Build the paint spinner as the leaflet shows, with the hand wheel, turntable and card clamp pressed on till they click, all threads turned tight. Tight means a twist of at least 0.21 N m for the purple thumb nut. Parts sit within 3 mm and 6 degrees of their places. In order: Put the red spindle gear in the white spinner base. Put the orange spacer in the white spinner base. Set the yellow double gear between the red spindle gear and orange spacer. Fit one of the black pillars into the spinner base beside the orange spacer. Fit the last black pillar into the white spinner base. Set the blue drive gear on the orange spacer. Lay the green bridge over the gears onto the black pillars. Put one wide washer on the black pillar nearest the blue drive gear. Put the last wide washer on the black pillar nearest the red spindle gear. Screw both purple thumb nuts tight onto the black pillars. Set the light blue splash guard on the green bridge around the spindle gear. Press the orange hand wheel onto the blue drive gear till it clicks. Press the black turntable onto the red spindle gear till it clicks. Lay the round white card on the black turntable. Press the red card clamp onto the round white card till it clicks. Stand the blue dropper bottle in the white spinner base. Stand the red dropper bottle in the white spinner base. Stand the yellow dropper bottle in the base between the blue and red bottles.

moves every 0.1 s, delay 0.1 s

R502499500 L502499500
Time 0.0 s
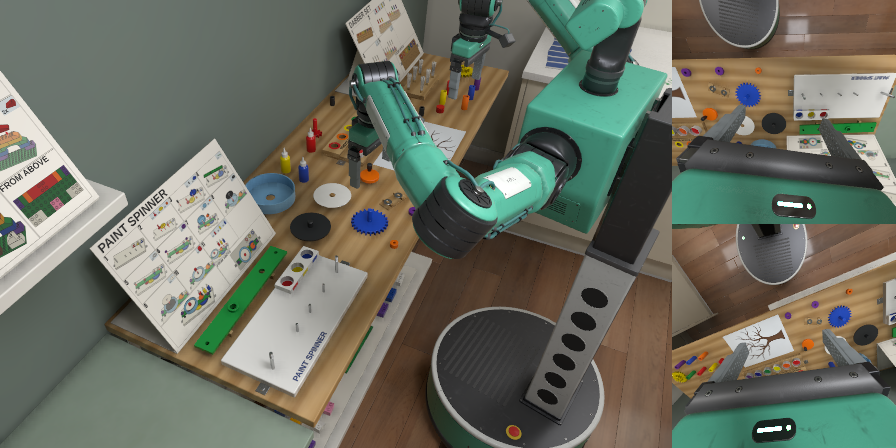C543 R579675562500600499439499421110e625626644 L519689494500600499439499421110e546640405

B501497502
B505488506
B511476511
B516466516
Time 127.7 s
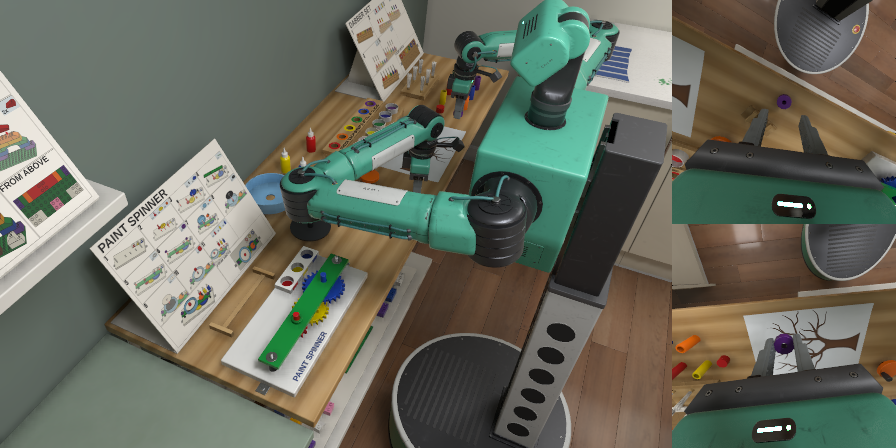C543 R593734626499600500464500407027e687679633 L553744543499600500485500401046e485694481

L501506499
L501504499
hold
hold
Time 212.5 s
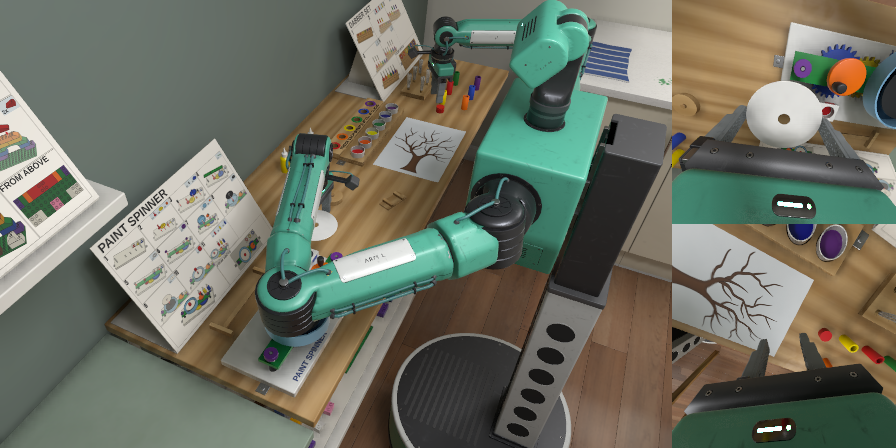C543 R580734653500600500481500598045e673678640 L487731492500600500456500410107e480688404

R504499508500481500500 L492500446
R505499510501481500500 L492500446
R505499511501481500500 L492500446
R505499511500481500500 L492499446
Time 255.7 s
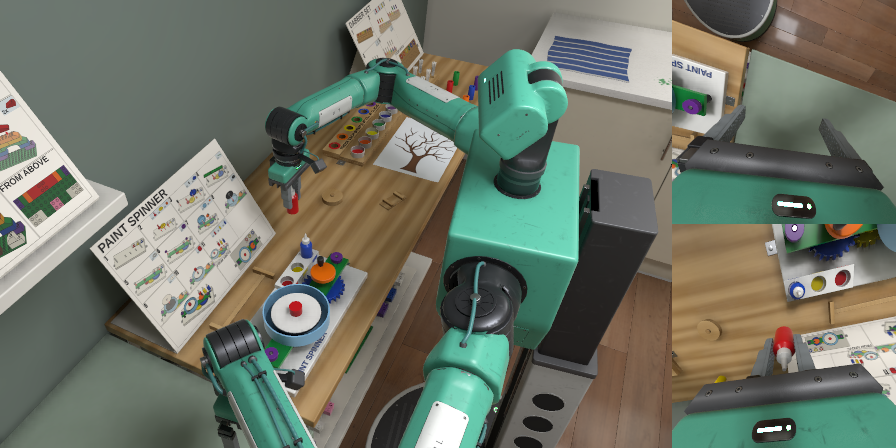C543 R472724508499600500452500412028e532681582 L462732371501600499470499405110e514681294

R497500447
R497506449499499500500
R498511451
R499522461500499500500
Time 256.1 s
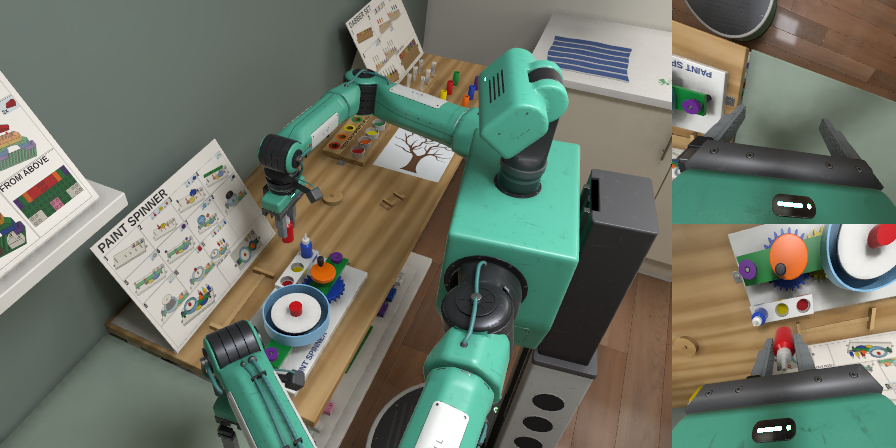C543 R471726484500600500454500411028e518680567 L462732371500600499470499405110e514681294

R500530473
R500528486499499501500
R501521495499499501500
R501514499
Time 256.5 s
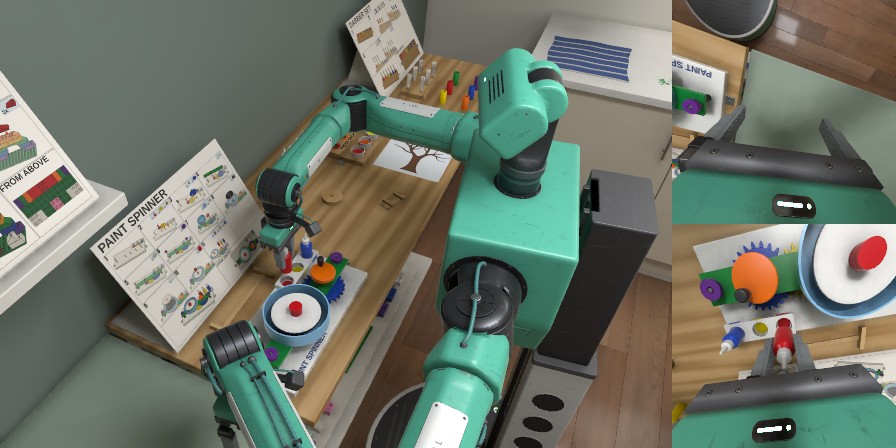C543 R470738473500600500455500411028e511686557 L462732371500600499470499405110e514681294

R502509500
R502505500
R501503501
hold
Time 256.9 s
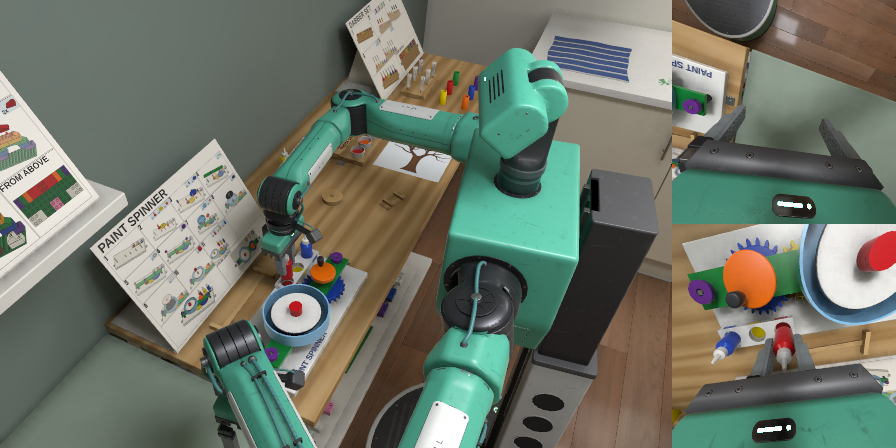C543 R470742473500600500455499411028e511689557 L462732371500600499470499405110e514681294

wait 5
R502499501
hold
hold
hold
hold
R501499501
hold
hold
R502504501
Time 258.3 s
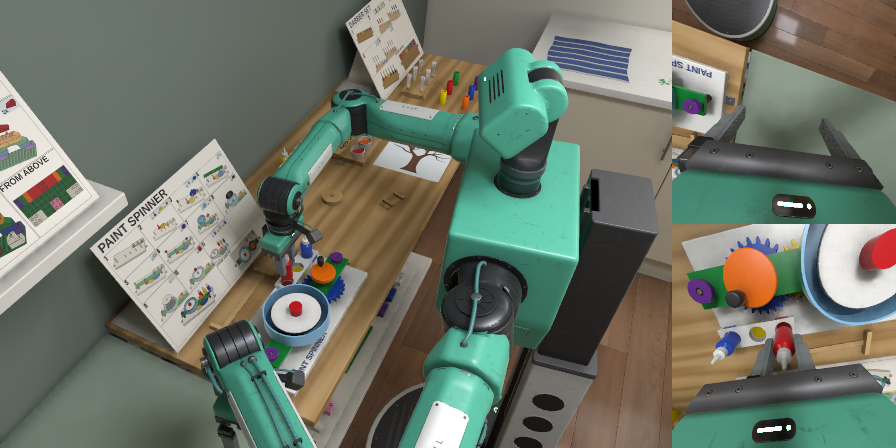C543 R470742473500600500455499411028e511689557 L462732371500600499470499405110e514681294

R502508501
R501508501
R501506501
R500506501
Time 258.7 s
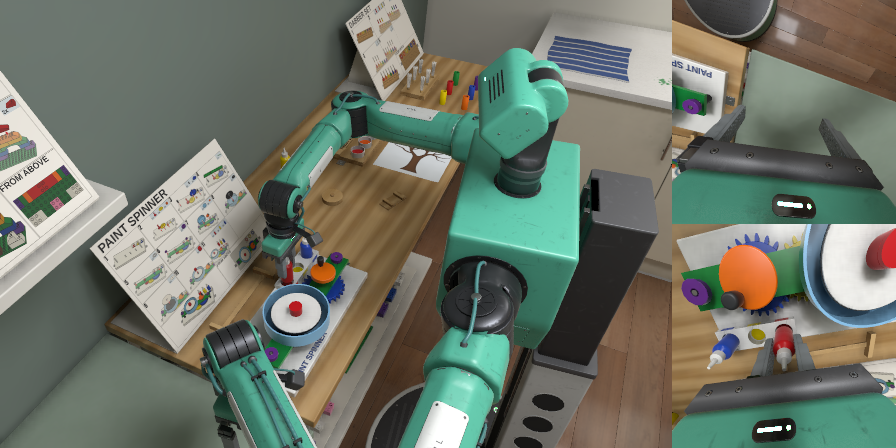C543 R470745473499600500455499411028e512691557 L462732371500600499470499405110e514681294

R499506502
R500506502
R502504501
R502502500
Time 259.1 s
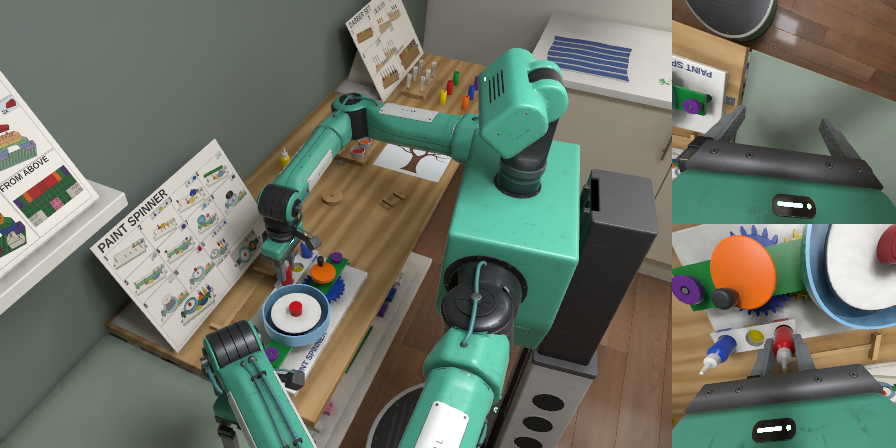C543 R470748474500600500455499411028e512693557 L462732371500600499470499405110e514681294

hold
hold
hold
R501501501
R501504501
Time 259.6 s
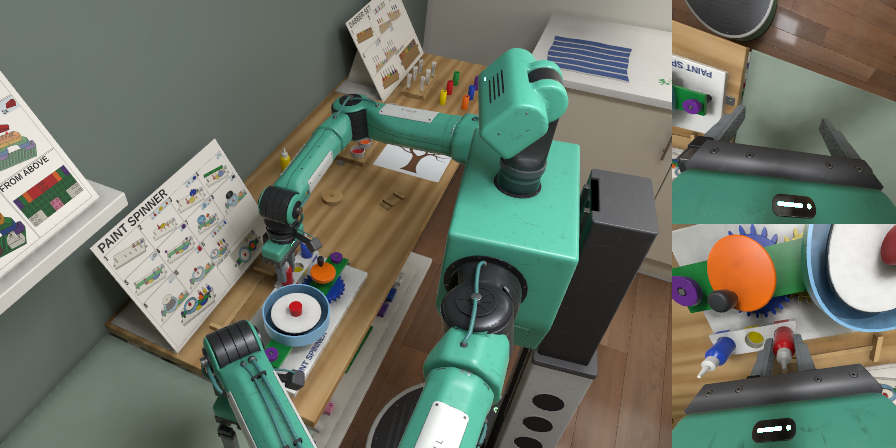C543 R470749473500600500455499411028e512693557 L462732371500600499470499405110e514681294

R501505501
R501504500
hold
hold
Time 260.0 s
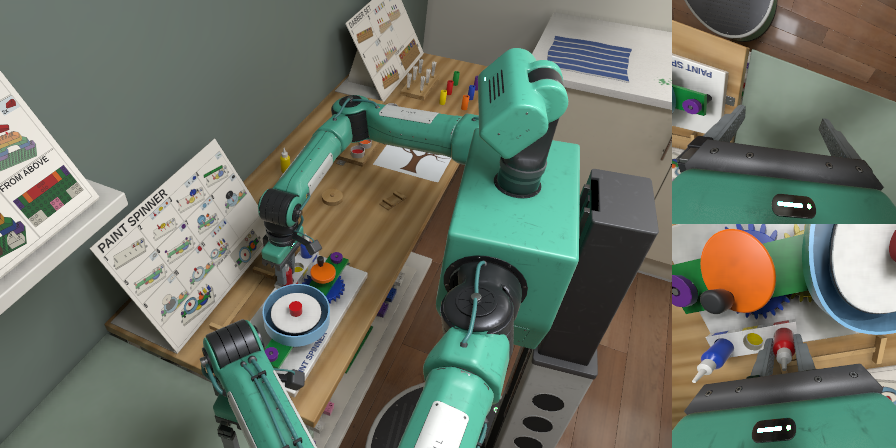C543 R470751474499600500455499411028e512694557 L462732371500600499470499405110e514681294

R502501501500500500511
hold
hold
hold
